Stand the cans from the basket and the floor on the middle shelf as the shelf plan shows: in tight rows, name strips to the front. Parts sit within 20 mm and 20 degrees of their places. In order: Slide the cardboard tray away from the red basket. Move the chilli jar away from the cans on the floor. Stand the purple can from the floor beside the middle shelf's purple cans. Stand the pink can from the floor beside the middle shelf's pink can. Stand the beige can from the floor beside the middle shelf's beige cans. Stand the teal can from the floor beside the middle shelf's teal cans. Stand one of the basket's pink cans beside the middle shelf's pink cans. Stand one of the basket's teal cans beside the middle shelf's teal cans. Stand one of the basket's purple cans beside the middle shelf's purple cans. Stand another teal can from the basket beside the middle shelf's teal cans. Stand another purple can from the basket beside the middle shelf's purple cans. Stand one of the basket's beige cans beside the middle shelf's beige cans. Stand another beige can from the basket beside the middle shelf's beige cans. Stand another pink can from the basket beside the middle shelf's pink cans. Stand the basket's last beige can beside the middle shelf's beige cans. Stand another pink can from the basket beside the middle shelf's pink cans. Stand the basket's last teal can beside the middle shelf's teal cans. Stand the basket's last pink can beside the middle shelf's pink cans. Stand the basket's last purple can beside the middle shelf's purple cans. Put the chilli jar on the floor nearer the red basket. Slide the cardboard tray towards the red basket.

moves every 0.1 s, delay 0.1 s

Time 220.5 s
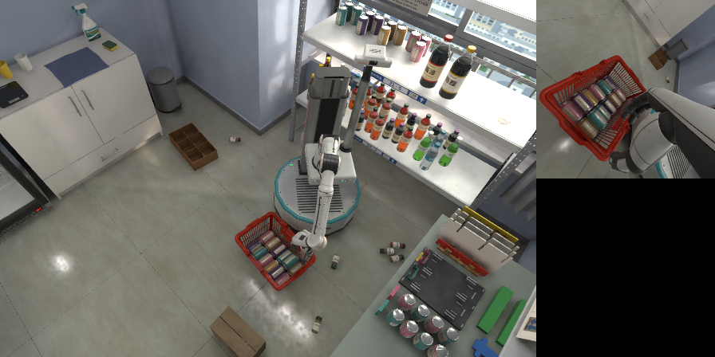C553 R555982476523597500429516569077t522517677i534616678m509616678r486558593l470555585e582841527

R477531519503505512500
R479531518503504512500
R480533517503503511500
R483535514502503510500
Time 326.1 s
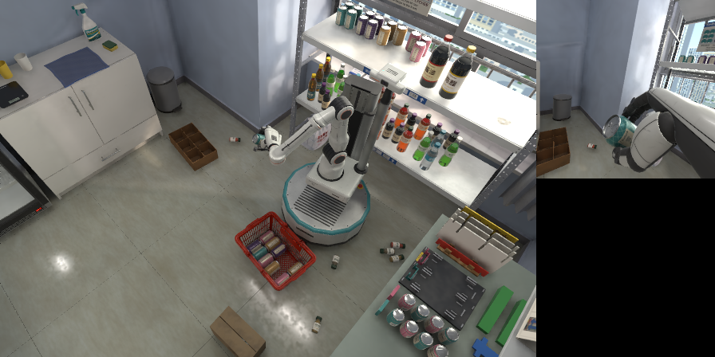C553 R493884617462578549524457587061t519528676i534607678m509612678r486560580l469559572e596795585

B500493436
B500493431
B501493427
B500493423
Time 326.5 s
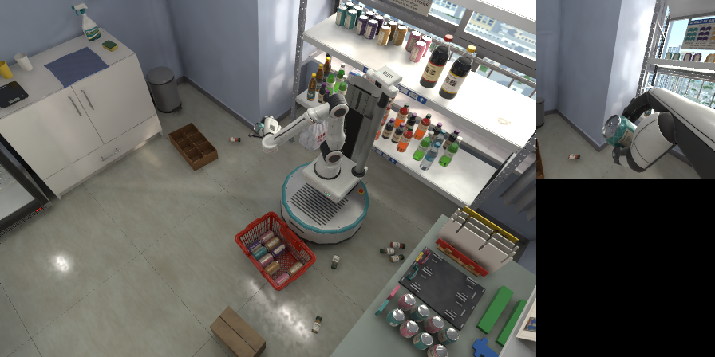C553 R497884643473578556542457580061t519528676i534607678m509612678r486560580l469559572e591795590

B500492421
B500492419
B501492421
B501493423
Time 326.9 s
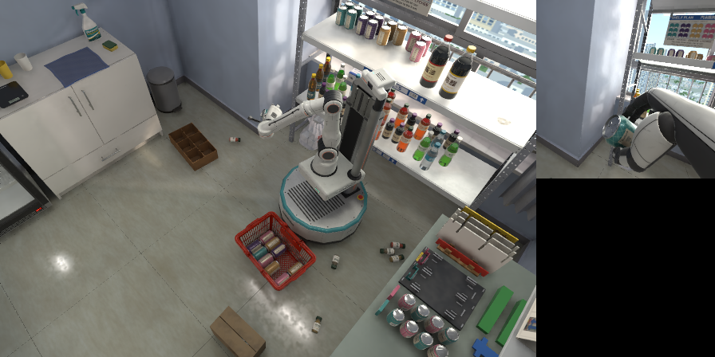C553 R509884672487578561560457568061t519528676i534607678m509612678r486560580l469559572e586795597

B500493426
R501499499501500500500 B500493430
B500493434
B501494439
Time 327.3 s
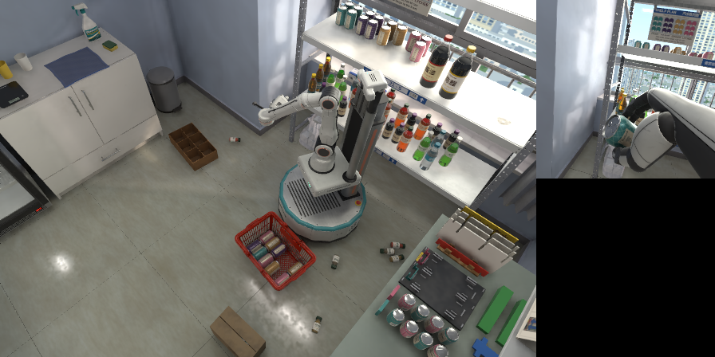C553 R524885694501578563573457553061t519528676i534607678m509612678r486560580l469559572e584795605

R500498500 B501495447
Rt504531493 B500496456
B500497463
B500497473
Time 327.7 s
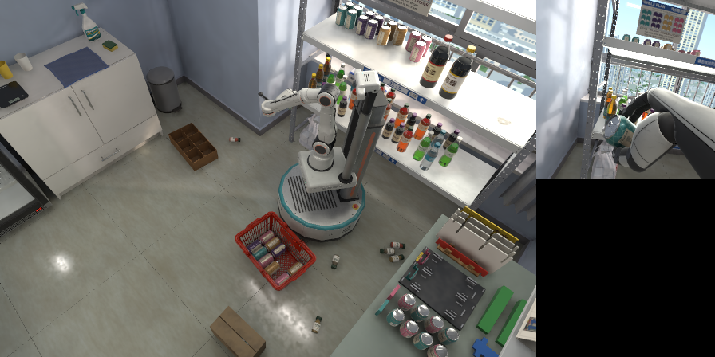C553 R537884707510578562580457542061t520528676i534608678m509612678r486560580l469559572e583795609

B500498482
B500499491
hold
hold
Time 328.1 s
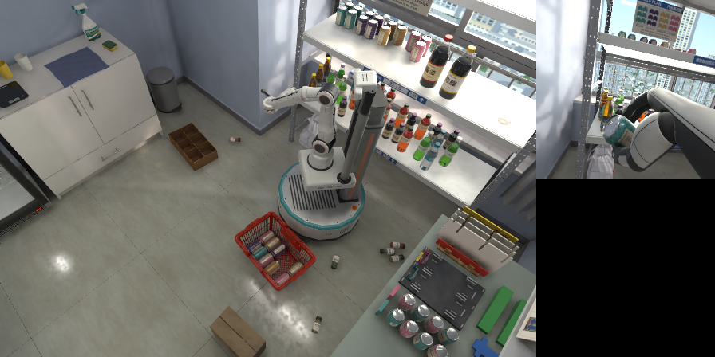C553 R540884709512578562581457539061t521528676i534608678m509612678r486560580l469559572e583795611

R499493503501501501500
R499486508502502503500
R499479512503503505500
R498473515505504506500
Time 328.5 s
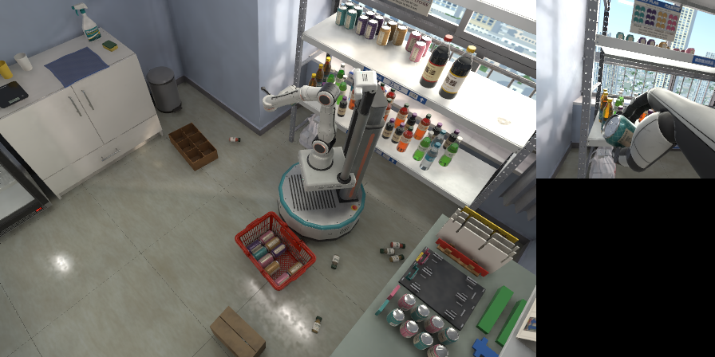C553 R539879713510577563584460536061t521528676i534608678m508612678r486560580l469559572e584795610

R498469516506504507500
R499467516506504507500
R501465515507504507500
R502463515507504506500t501531492
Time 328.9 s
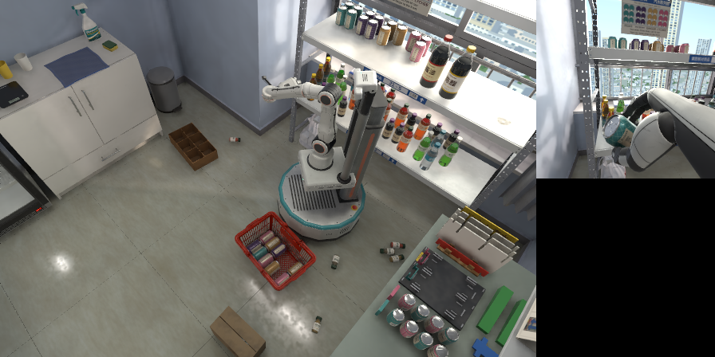C553 R539865720506572569590466527061t521528676i534608678m509612678r486560580l469559572e586795609

R504462514507505506500
R505462513507505507500
R506461512508504507500
R508461511508505507500
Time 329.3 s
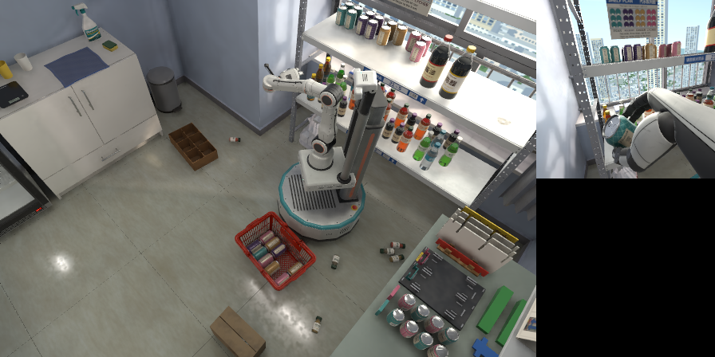C553 R541848727504565576595474517061t520528676i534607678m509612678r486560580l469559572e588794608

R509459510508505507500
R510459509508505506500
R512459508508505506500
R513460507507505506500
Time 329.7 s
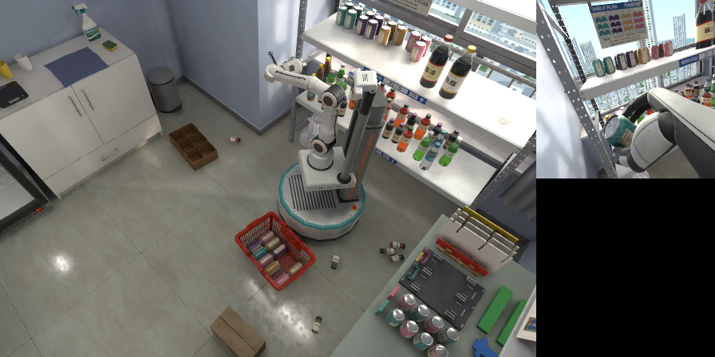C553 R545830731504557582598483508061t519528676i534607678m509612678r486560580l469559572e590794607

R515459506508505506500
R515461505508505506500
R516462504508505507500
R518462504507505506500
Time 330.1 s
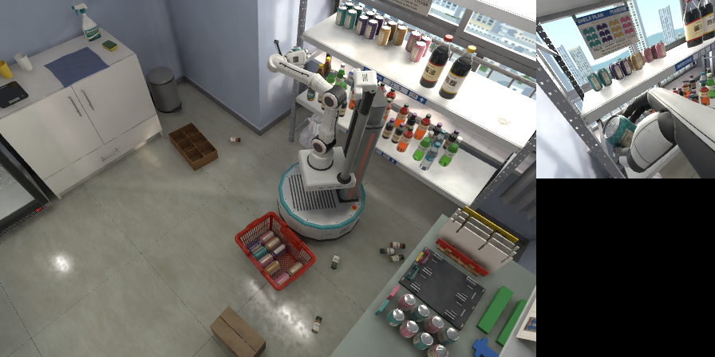C553 R552812734505548588600493499061t519528676i534607678m509612678r486560580l469559572e591794605

R518463502507505505500
R519463501507505506500
R519466501507504506500
R521466501507504505500
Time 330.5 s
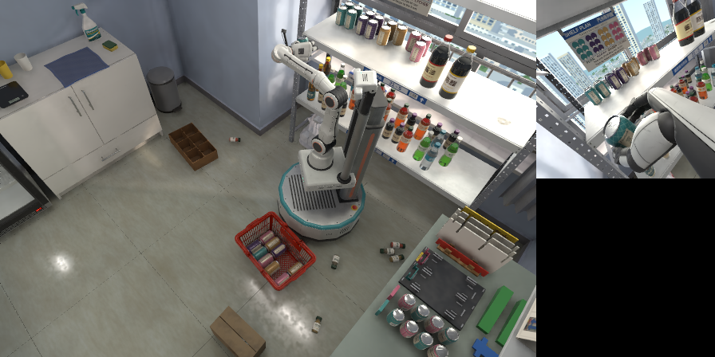C553 R561797735507540591600502492061t519528676i534607678m509612678r486560580l469559572e593795604

R521468501507504504500t504531493
R521471500506505504500
R520474501506504504500
R520476502505504503500
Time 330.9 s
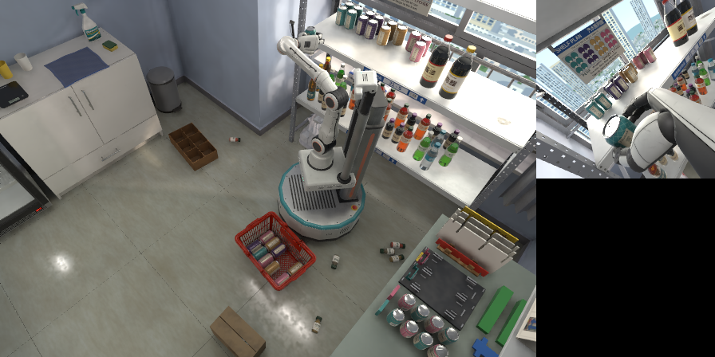C553 R570784736510532594599510486061t520528676i534608678m508612678r486560580l469559572e593795603

R520478502505503503500
R518482503504503502500
R518485505503502502500
R517490509502502501500
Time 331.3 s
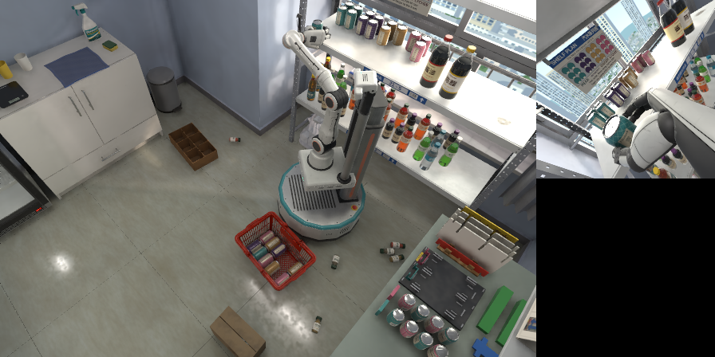C553 R579775738512528595597515483061t520528676i534608678m508612678r486560580l469559572e593795602

R519495514502501500500
R521500520
R526501525501501500500
R529502528
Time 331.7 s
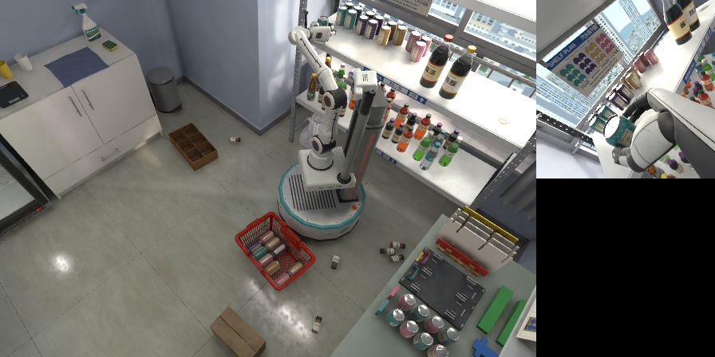C553 R589775747513526596597516482061t520528676i534608678m508612678r486560580l469559572e591794604

R530505529
R530508529
R529510528
R527511525
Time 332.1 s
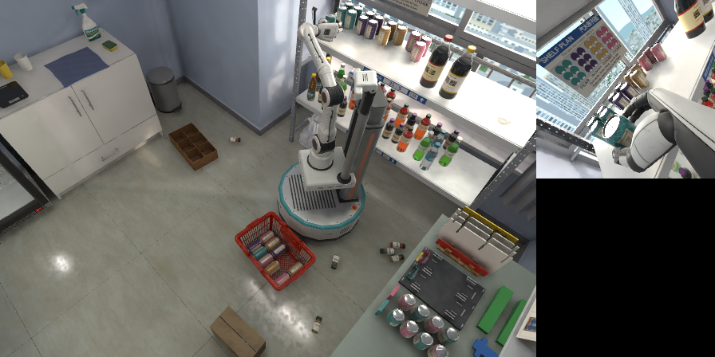C553 R602778760513526596597516482061t520528676i534608678m508612678r486560580l469559572e588794610

R521509519
R515506513
R506503506
R501500501500500500500
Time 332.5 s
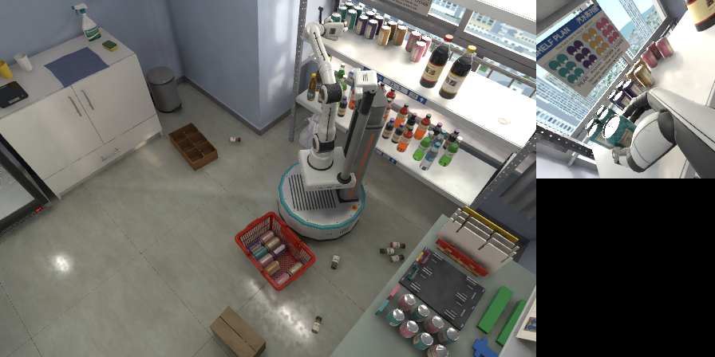C553 R609782767513526596597516482061t520528676i534608678m508612678r486560580l469559572e588795614

hold
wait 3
R499499498
hold
hold
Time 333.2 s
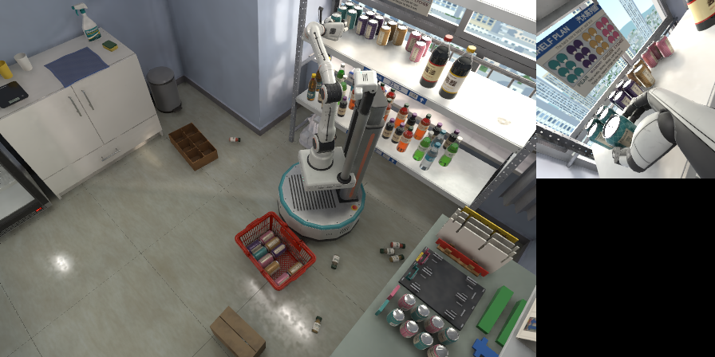C553 R609782767513526596597516482061t520528676i534608678m508612678r486560580l469559572e588795614

hold
R501500507500501499500
R502502517500502498500
R502504526500503498500
R503504529500503497500
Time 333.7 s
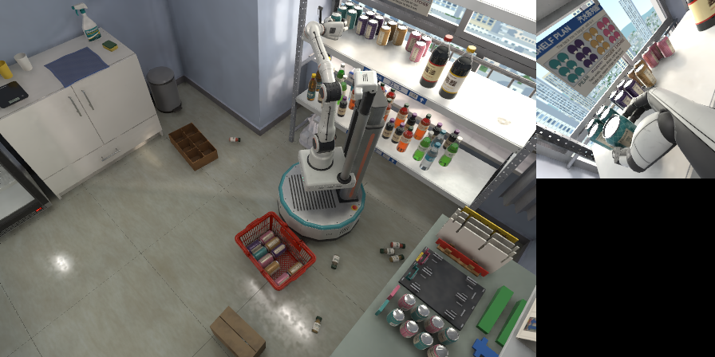C553 R610782772516526595597514480061t520528676i534608678m508612678r486560580l469559572e586796622

R504504530500503497500
R503504529500503497500
R502504526500503497500
R502503522501502497500
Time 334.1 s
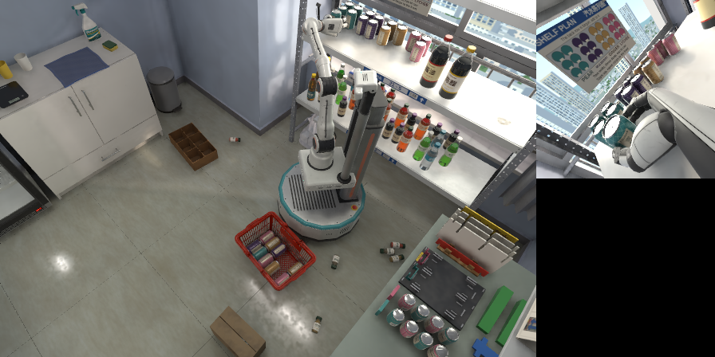C553 R612785786521527594596509475061t520528676i534608678m508612678r486560580l469559572e584800637

R502503517501501498500
R501503512501501498500
R501503507
R500505504
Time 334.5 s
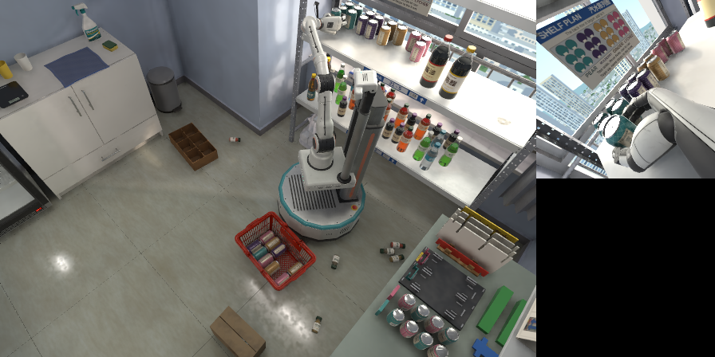C553 R613787793524526593596507473061t520528676i534608678m508612678r486560580l469559572e583802644

R501505502
R500505501
hold
hold
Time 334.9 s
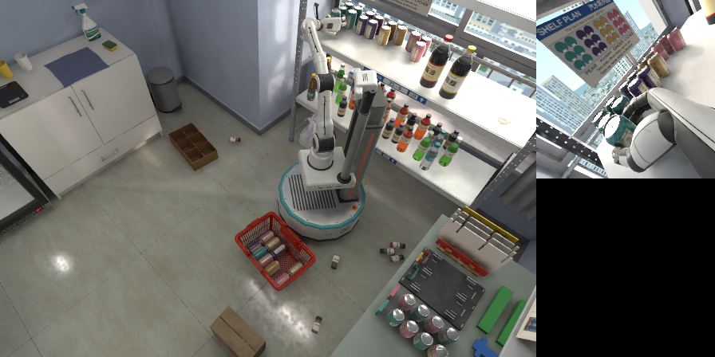C553 R613790795524526594596507473061t520528676i534608678m508612678r486560580l469559572e583803644

R499498498
hold
R500499499
R500501499
R500502498
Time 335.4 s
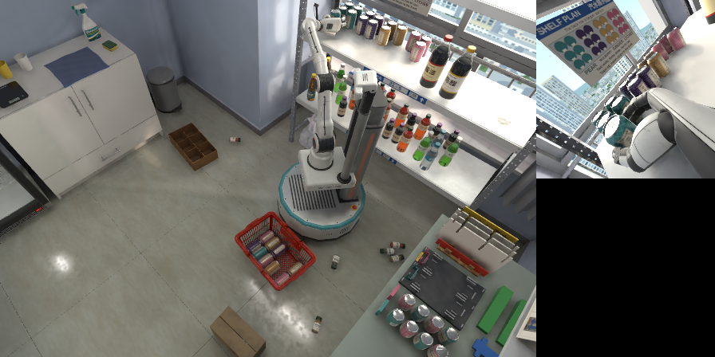C553 R613790795524526594596507473061t520528676i534608678m509612678r486560580l469559572e583803644

R499503498
R499503498
R499504499
R500498500
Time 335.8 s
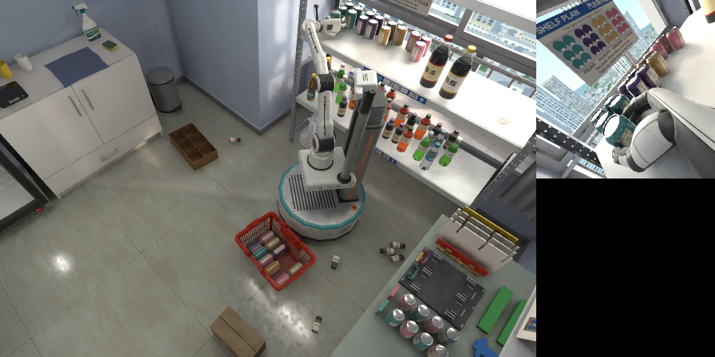C553 R614791794524525594596507473061t521528676i535608678m509612678r486560580l469559572e583802643

hold
hold
R499498498
hold
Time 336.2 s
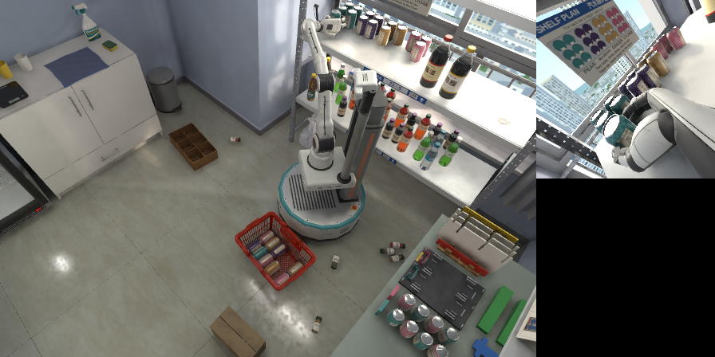C553 R614791794524526594596507473061t521528676i535608678m509612678r486560580l469559572e583802644

hold
R500498499t501516497i499493499m500491498
Rt501500500i500500501m500499500
R500498499500501500500t500499500i500501500m500501500
R500499498t500499500i500502500m500502500
R499499499t500498500i500502499m500503500
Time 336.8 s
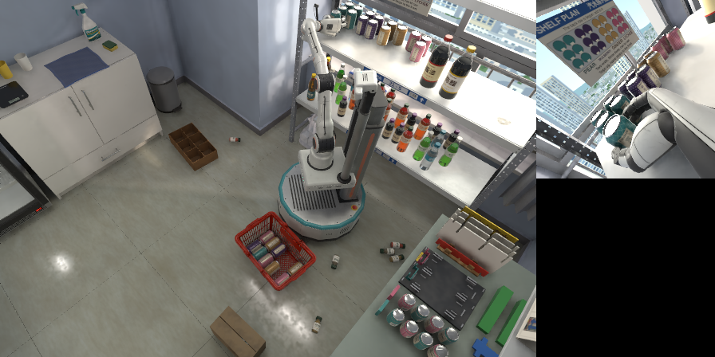C553 R614791794525526593596507473064t521526676i535610679m509613678r486560580l469559572e583803644

R499498498t500498500i500502500m500503500
R498499492t501492500i500504500m500504500r500500504l500500503
R496499485t501494500m500502500r500498505l500498504
R494497477i499502500m500499500r500497510l501497508
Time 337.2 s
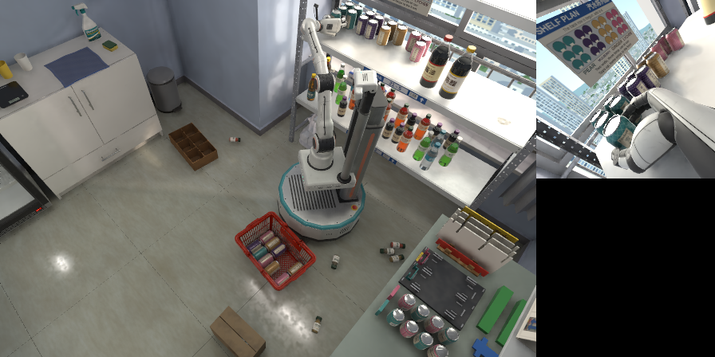C553 R613791792525526593596507473073t521521677i535613678m509617678r486560582l469559574e583801641

R492495472m500497500l501498507
R491488468r500500505
R489481464r500500503l500500502
R483476462r500500503l500500502
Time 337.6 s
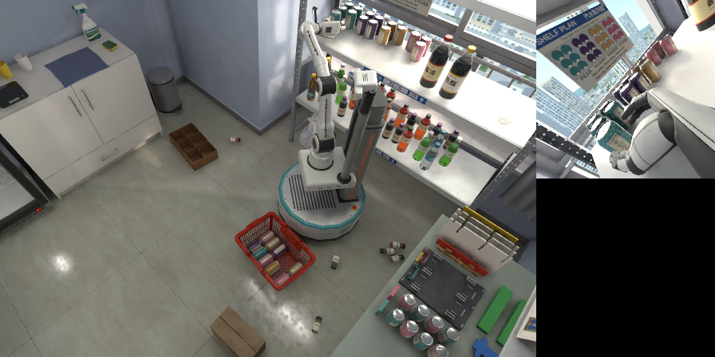C553 R610787780525525594596507473074t521519676i534614678m509615678r486558590l469556582e584797629

R475475460
R469477461r500500502l501500502
R464481462l501499501
R462488463l501499501
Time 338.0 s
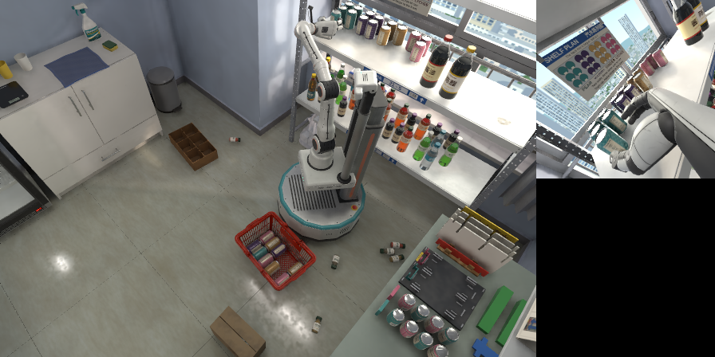C553 R598777763525525593596507473074t521519676i534614678m509614678r486557593l470556584e585795618

R462492463t500498500i500502500m500502500
R466496468
R471498473499499500500t500498500
R476502481
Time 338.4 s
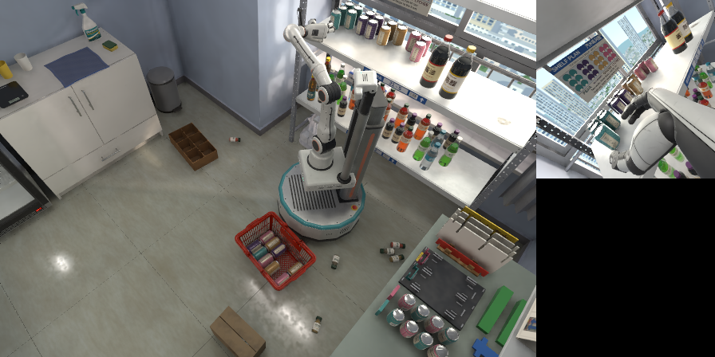C553 R583774748525526593596507472077t521518676i534616678m509616678r486557594l470555584e586795613

R479505487498498500500
R480510492497497499500
R480513493497496498500
R479517494496495498500
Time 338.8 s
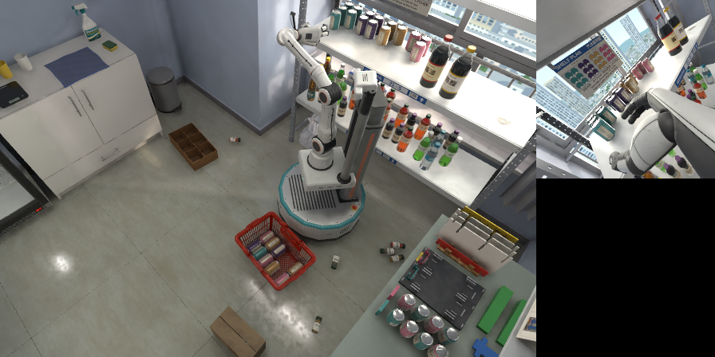C553 R573778742522528593597505475078t521517676i534616678m509616678r486557594l470555584e586795611

R478519494495495498500
R478521494494495498500
R479522495494494497500
R479524496494493497500
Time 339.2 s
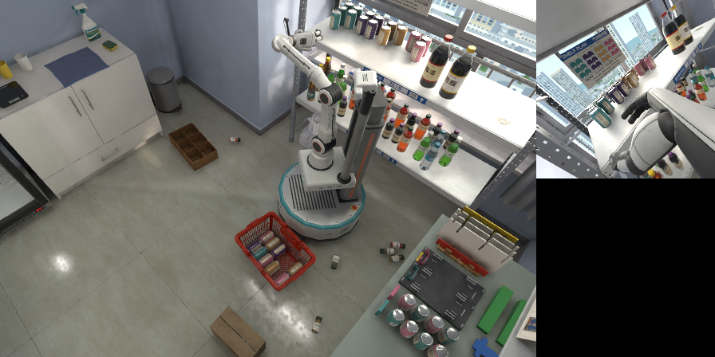C553 R564787740517535592598499482078t521517676i534616678m509616678r486557594l470555584e587795610

R478526495493493497500
R479528495493493497500
R479530494493493496500
R480531494493493496500
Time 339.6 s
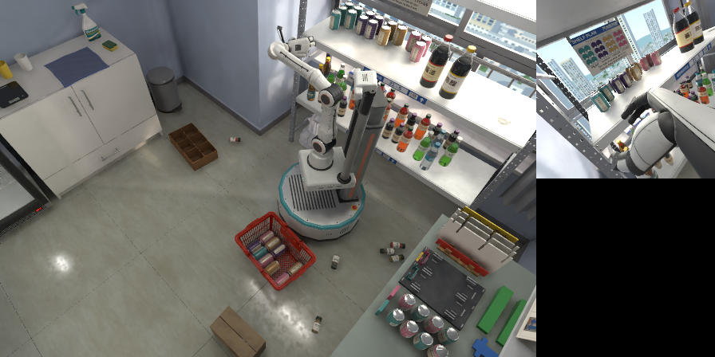C553 R554799738509543590599493493078t521517676i534616678m509616678r486557594l470555584e587794609

R480531493492493496500
R481533492492493496500
R482534491492493496500
R483534491492492497500
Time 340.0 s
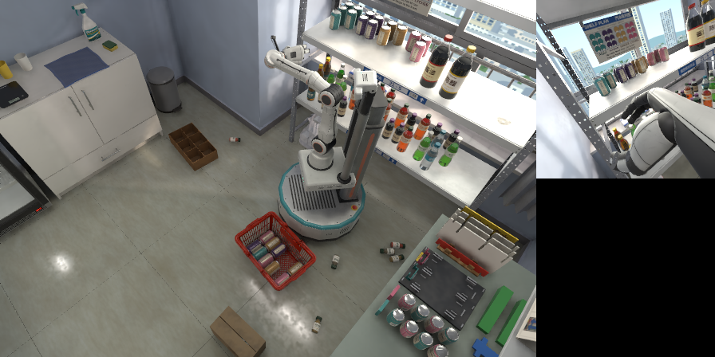C553 R545814735504552586599486504078t521517676i534616678m509616678r486557594l470555584e588794609

R483534490492492496500
R485534488492493496500
R485535487492493496500
R486536486492493496500
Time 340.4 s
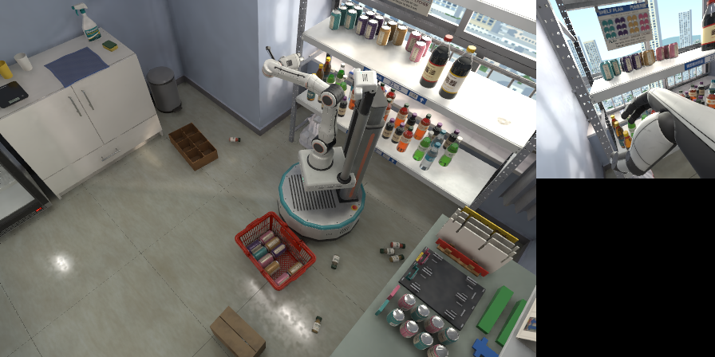C553 R537831730498561579597481517078t521517676i534616678m509616678r486557594l470555584e588794608

R487535485492493496500
R489535484492493496500
R490535483491492496500
R492534482492493496500
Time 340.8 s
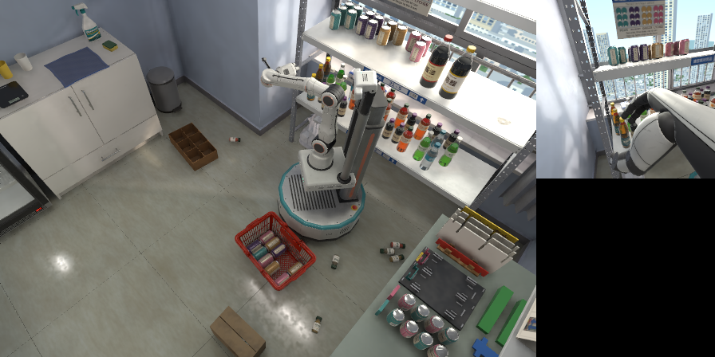C553 R531847723495570571593477529078t521517676i534616678m509616678r486557594l470555584e589794607

R493534481492493496500
R494533481492494496500
R495532480492494496500
R496530480493494496500
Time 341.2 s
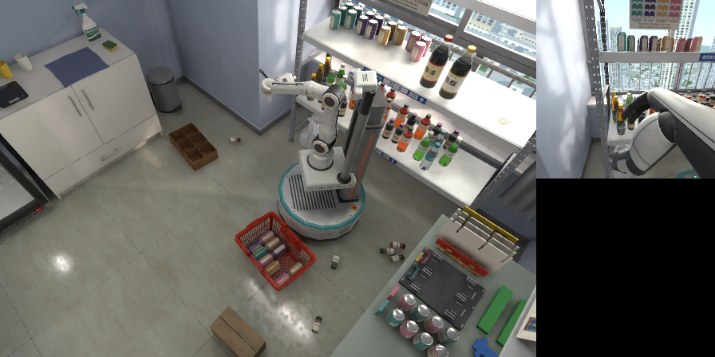C553 R528863714493578562588475541078t521517676i534616678m509616678r486557594l470555584e590794607

R498526481494494497500
R499520485495496498500
R500512490496497498500
R500506495
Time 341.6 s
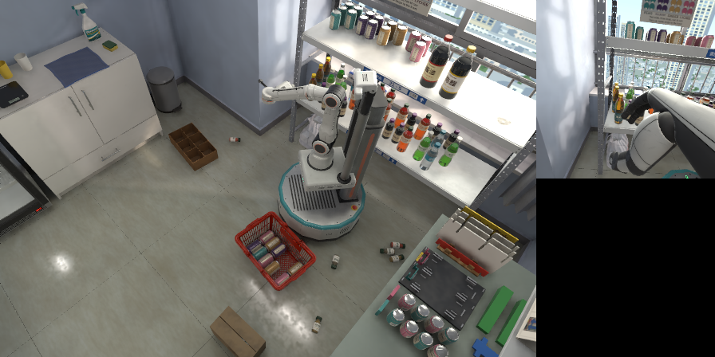C553 R527874707493582556583474549078t521517676i534616678m509616678r486557594l470555584e591794606

hold
hold
hold
hold
hold
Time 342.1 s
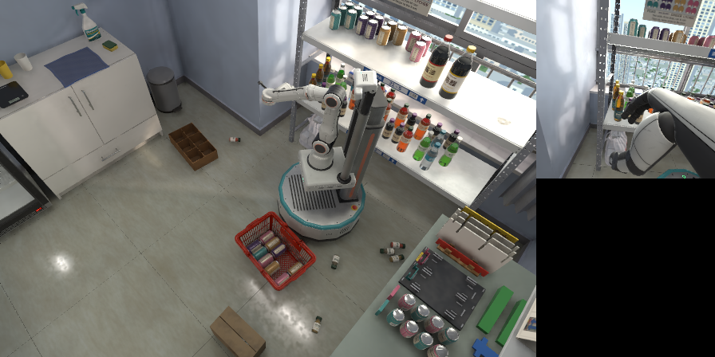C553 R527875706493583555583474550078t521517676i534616678m509616678r486557594l470555584e591794606

R500500501
hold
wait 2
B500500502
B500500507
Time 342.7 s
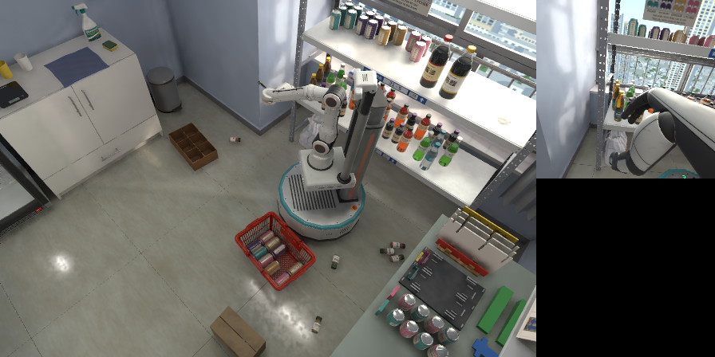C553 R526875706493583555583474550078t521517676i534616678m509616678r486557594l470555584e591794606

B500500514
B500500521
B500500528
B500500535
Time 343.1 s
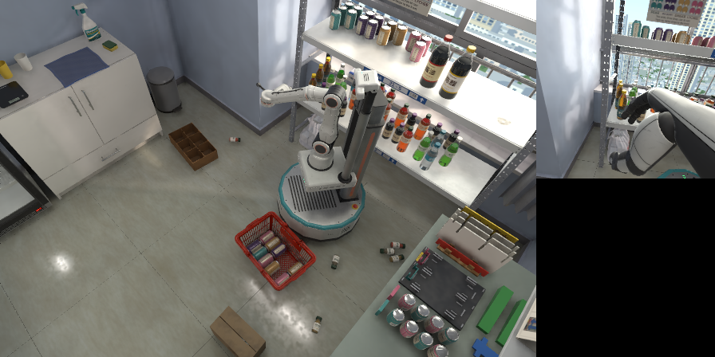C553 R521875701489583554579474555078t521517676i534616678m509616678r486557594l470555584e591794605

B500500542
B500500549
B500500555
B500500559
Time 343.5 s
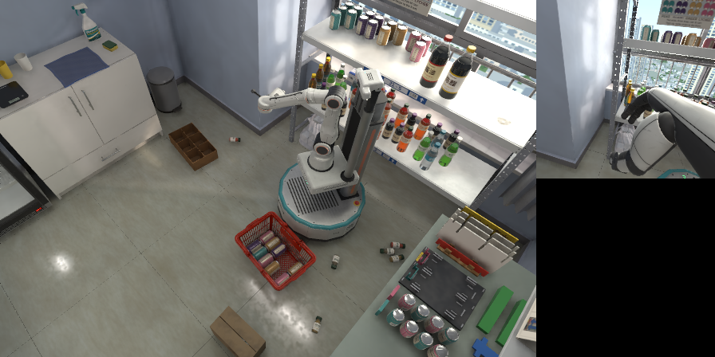C553 R508875688482583552571474566078t521517676i534616678m509616678r486557594l470555584e592794604

B500500565
B500500568
B500500573
B500500577
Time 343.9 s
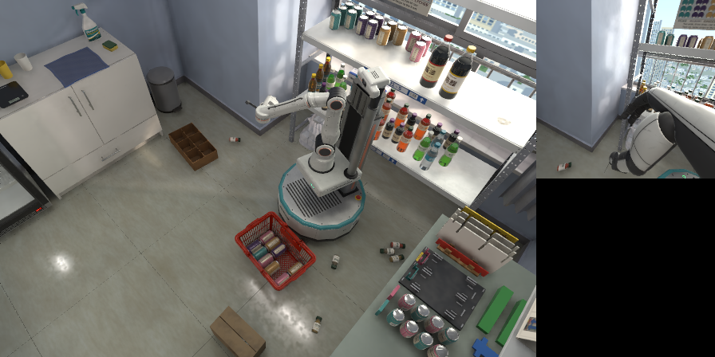C553 R494875666471583547555474579078t521517676i534616678m509616678r486557594l470555584e593794601

B500500579
B500500581
B500500583
B500500582
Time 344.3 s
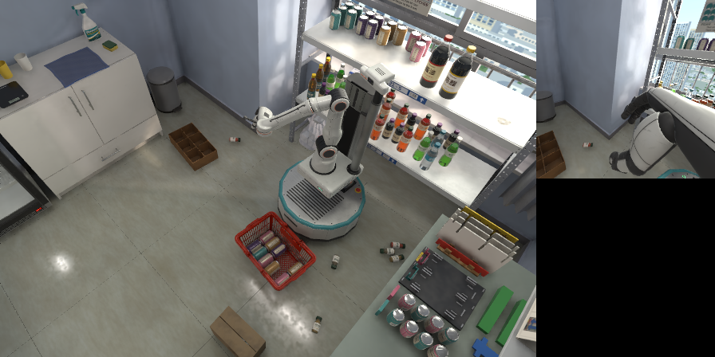C553 R483875637461583539534474590078t521517676i534616678m509616678r486557594l470555584e595794599

B500500582
B499500583
B499500582
B500500579
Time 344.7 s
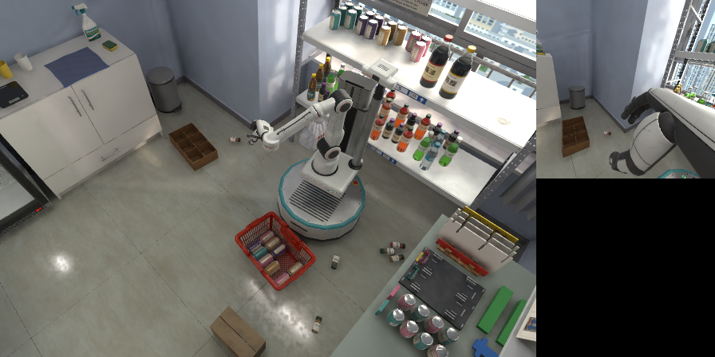C553 R480875607452583528511474596078t521517676i534616678m509616678r486557594l470555584e598794597

B501500577
B500500573
B500500568
B500500565
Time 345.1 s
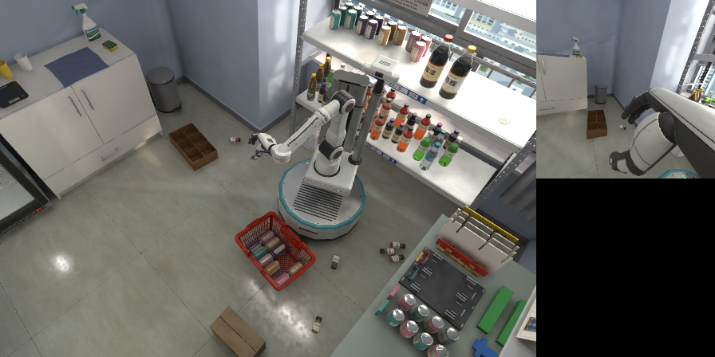C553 R484875579447583516489474596078t521517676i534616678m509616678r486557594l470555584e601794596

B500500561
B500500554
B500500549
B500500542
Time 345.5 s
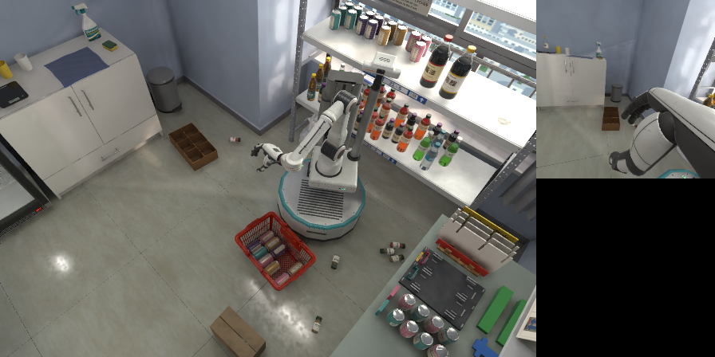C553 R491875558445583507473474593078t521517676i534616678m509616678r486557594l470555584e603794596

B500500536
B500500528
B500500521
B500500514
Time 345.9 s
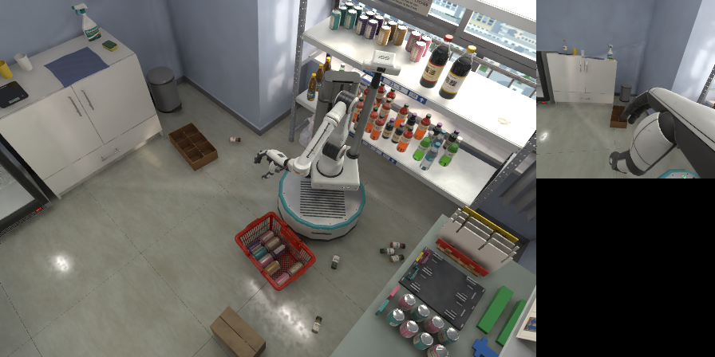C553 R496875548445583502464474590078t521517676i534616678m509616678r486557594l470555584e605794596

B500500507
hold
hold
R498506494501499498500
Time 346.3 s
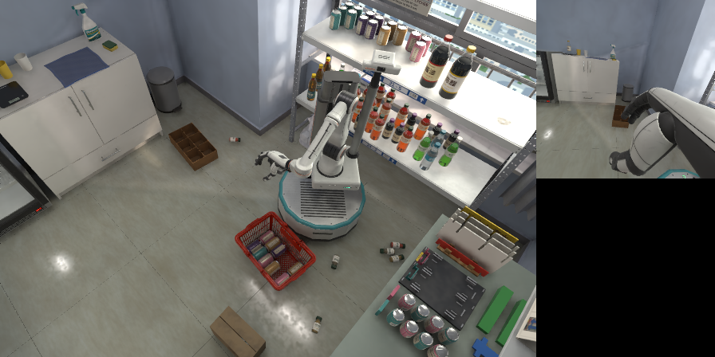C553 R496875547445583501463474589078t521517676i534616678m509616678r486557594l470555584e605794596

R497513486501499497500
R496522479501498495500
R495528474502497493500
R496533473502497492500
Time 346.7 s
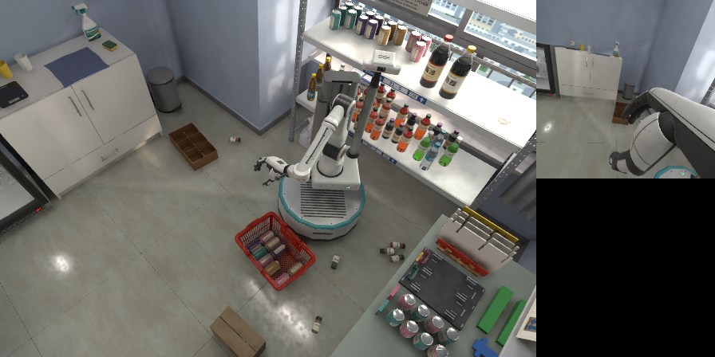C553 R495884538451587502459475588078t521517676i534616678m509616678r486557594l470555584e598795586

R498535473502497492500
R499537474502496491500
R501539474502496491500
R502541476501497491500
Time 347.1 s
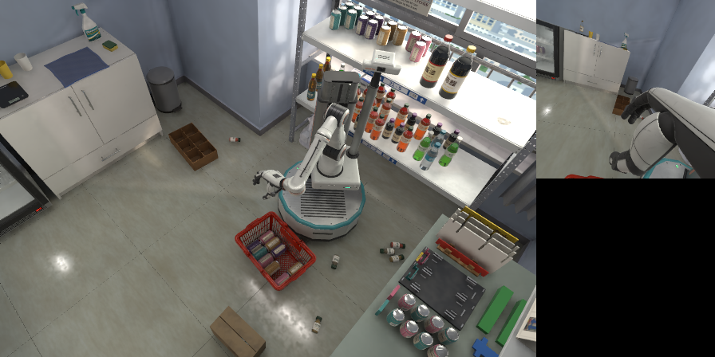C553 R495901527463593504452477585078t521517676i534616678m509616678r486557594l470555584e588799572

R504542478501497491500
R506544478502497491500
R507544479502497491500
R508546480501497491500
